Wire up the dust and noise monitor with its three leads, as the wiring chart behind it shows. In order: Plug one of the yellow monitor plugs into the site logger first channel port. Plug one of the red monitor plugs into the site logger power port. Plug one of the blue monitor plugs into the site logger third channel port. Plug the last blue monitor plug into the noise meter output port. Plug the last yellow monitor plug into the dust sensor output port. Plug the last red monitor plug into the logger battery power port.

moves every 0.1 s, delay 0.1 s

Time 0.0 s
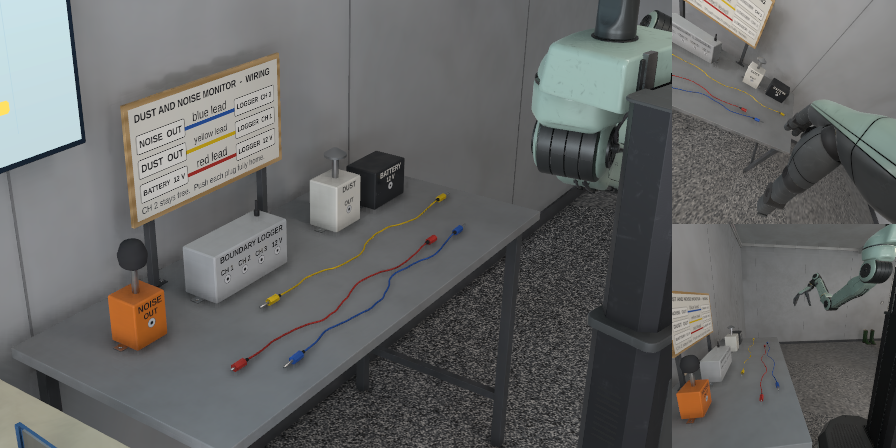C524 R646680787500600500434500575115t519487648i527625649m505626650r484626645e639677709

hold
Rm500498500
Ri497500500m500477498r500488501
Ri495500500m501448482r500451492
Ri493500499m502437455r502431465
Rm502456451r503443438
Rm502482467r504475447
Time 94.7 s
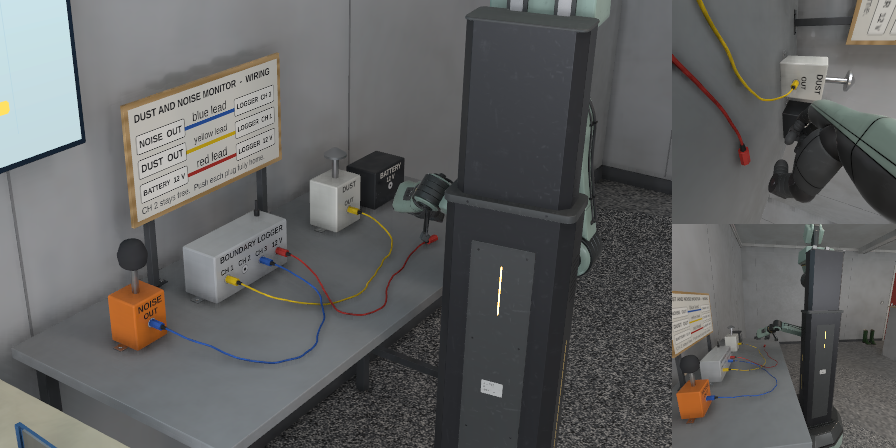C524 R558755824551559563422500563017t522531629i523582630m508552589r487549580e628733731

R506513498499508500500
R502515500
R501510500
R500504500
R499501500500500500500
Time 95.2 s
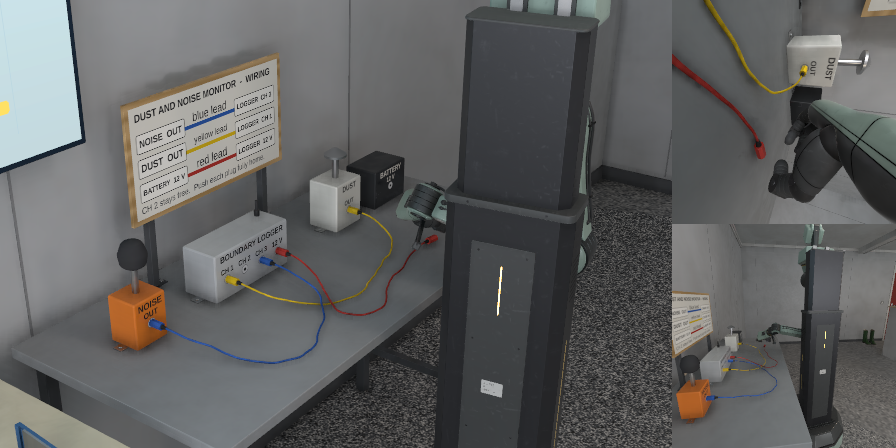C524 R561761823558560555431500572017t522531629i523582630m508552589r487549580e627733732

hold
R500500500
hold
R501502500t500501500i500499500
R502509502t500502499i500498499r500500499
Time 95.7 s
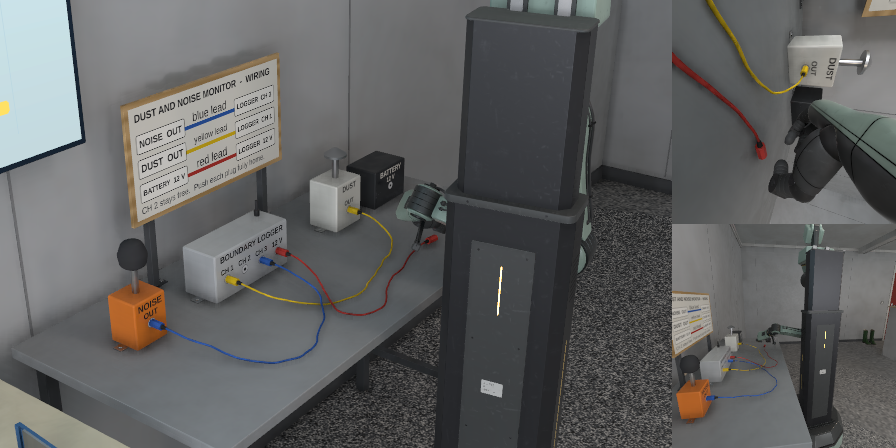C524 R561761823558560555431500572017t522531629i523582630m508552589r487549580e627733732

R504515504t500501500i500499500r500499500
R504518504t500502499i500498499
R502518502t500499500i500500501r500500501
R501516501t500499500
R501512500t500500501i500499501
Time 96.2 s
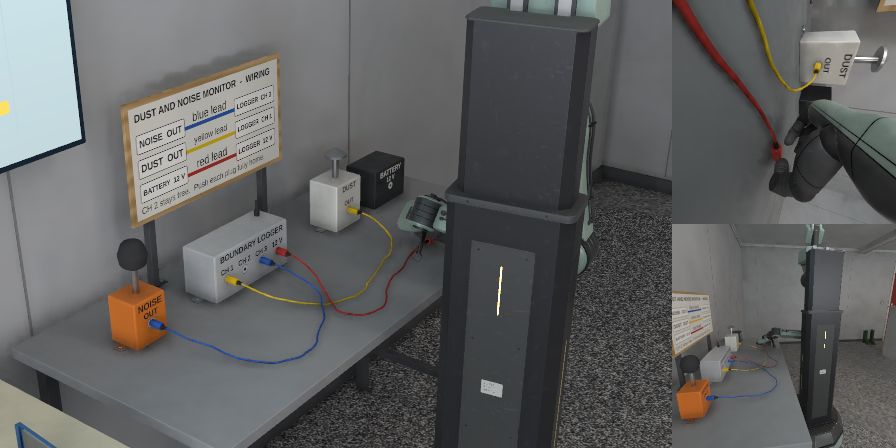C524 R562770825558560555431500572015t522532628i523580630m508552589r487548580e627733731

R501507500t500504500i501495500
R500503500t500505500i501495500
R500501500i501495500
Ri501495500
Rt500502500i501495500
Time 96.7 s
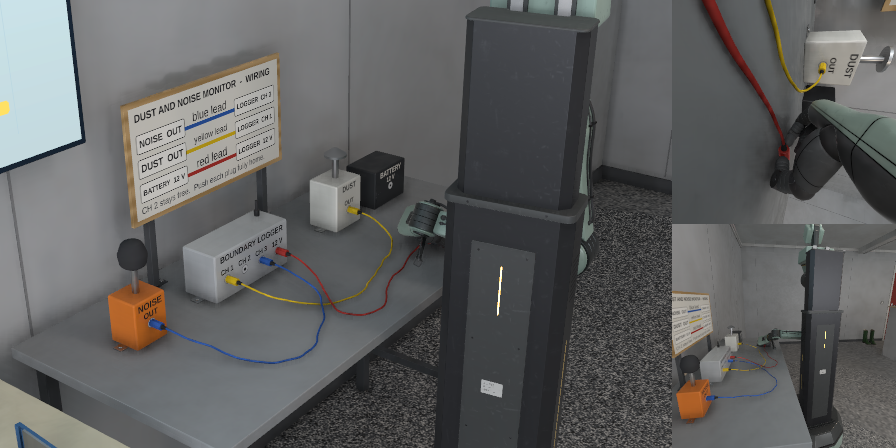C524 R562772825557560556431500572008t522537629i524576631m508552589r487548580e627733731

Rt500502500i501495500
Rt500503500i500494500
Ri500497500
Rt500505497i501493496m500500499r500500498
Rt502513492i503486491m500500496r500500496
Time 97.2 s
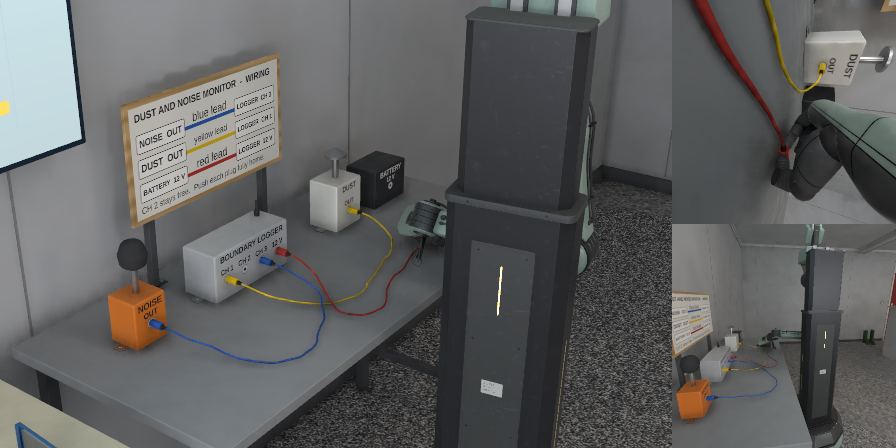C524 R562772825557560556431500572004t522539629i524571631m508552589r487548580e627733731

Rt502519489i504480487
Ri504481488m500500496r500500496
R501500499t502520490i504479488m500500496r500500497
R500492499m500500496r500500497
R500483501500499500500m500500496r500501497
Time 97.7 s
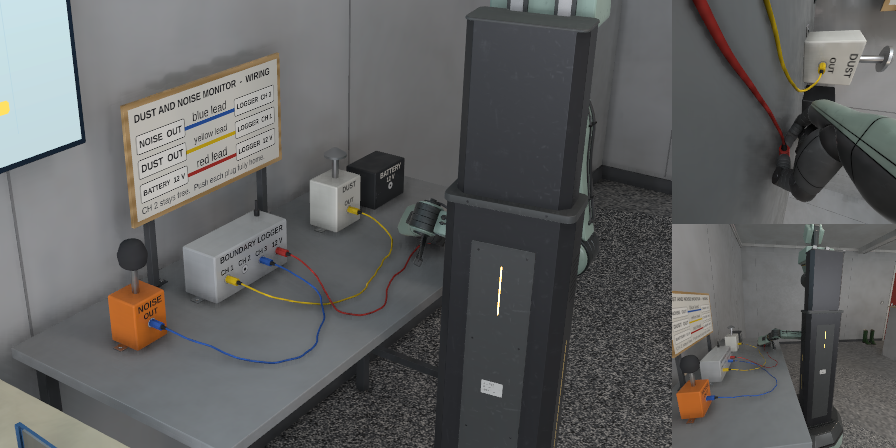C524 R562772825558560555431500572002t522540628i525571631m508553583r487548574e627733731

R499481506500495499500t503516492i504482489m500500496r500501497
R499486510500490498500t502512495i502486492m500500496r500501497
R497489514500485498500t502509496i502489494m500500497r500501497
R497490517500483498500t502512495i503487492m500501497r500501497
R497491517500482499500t502514494i503485491
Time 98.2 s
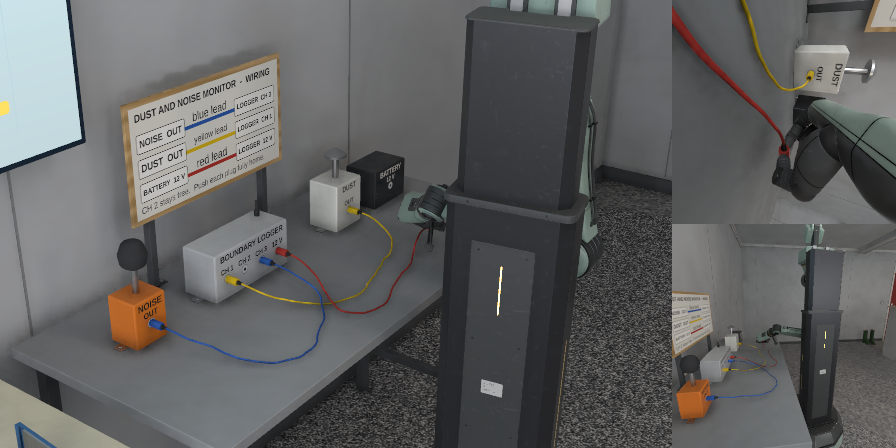C524 R561764830548559565419502558002t522540628i524570631m508553577r487550569e628732728

R498491517500482499500t503517492i504482489m500501499r500502498
R498491516501484499500t503519490i504480487
R498492514501485499500t503520489i505479486r500501500
R498493514500485499500
R498493515500486498500
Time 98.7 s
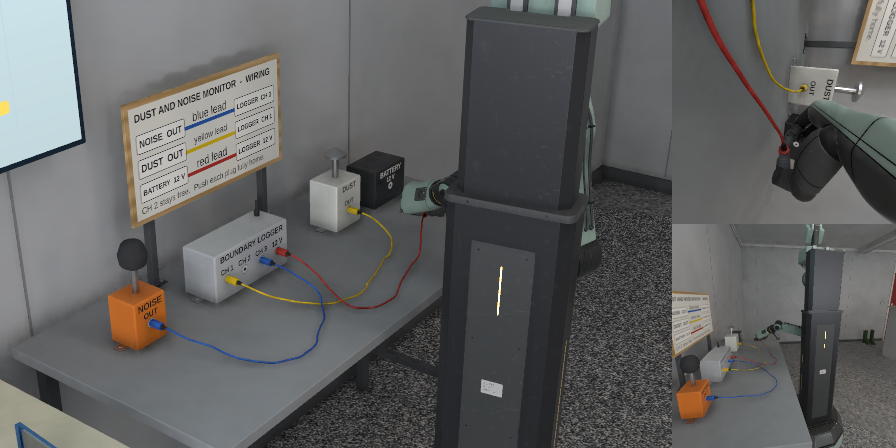C524 R559759839528558577405505531003t522540628i524570631m508554575r487552567e626732722

R498494515501486498500
R498494515500485499500
R498494516500484499500
R497494517500484498500
R497495518500483498500
